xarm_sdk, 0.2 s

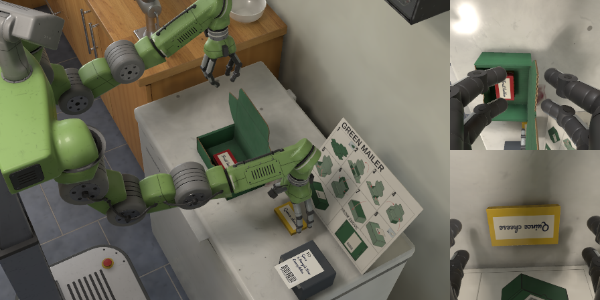R 629 -322 66, -2 1 -100, 1 100 1, 126, tips 19 -72 147, 18 71 147, -18 71 146, -18 -71 147. L 624 102 230, -1 -21 -98, 100 -4 0, 37, tips 19 27 147, 18 -26 147, -18 -26 146, -18 26 146. Base. Camera -55 -1093 1623, 31 53 -79, 88 -48 2
right.set_servo_cartesian([629.2, -321.5, 66.1, 179.6, -1.0, 179.6])
right.set_gripper_position(850)
right.move_thumb(18.9, -71.5, 146.8)
right.move_index(18.4, 70.7, 146.7)
right.move_middle(-18.4, 71.0, 146.4)
right.move_ring(-18.4, -71.4, 146.8)
left.set_servo_cartesian([623.5, 102.4, 230.5, 179.9, 11.9, 87.8])
left.set_gripper_position(250)
left.move_thumb(18.5, 26.6, 146.8)
left.move_index(18.4, -26.5, 146.8)
left.move_middle(-18.4, -26.3, 146.5)
left.move_ring(-18.4, 26.1, 146.3)
base.move(0.0, 0.0, 0.0)

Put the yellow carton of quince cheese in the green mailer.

right.set_servo_cartesian([633.4, -323.1, 64.8, 179.7, 0.1, 179.8])
right.move_thumb(18.1, -70.9, 147.3)
right.move_index(18.4, 70.6, 147.0)
right.move_middle(-18.4, 70.3, 147.2)
right.move_ring(-18.4, -71.3, 146.8)
left.set_servo_cartesian([622.7, 102.4, 230.8, 180.0, 11.9, 87.8])
left.set_gripper_position(252)
left.move_thumb(18.5, 26.5, 146.0)
left.move_index(18.4, -27.2, 147.4)
left.move_middle(-18.4, -26.6, 146.9)
left.move_ring(-18.4, 25.9, 146.4)
base.move(0.1, -0.1, 0.0)
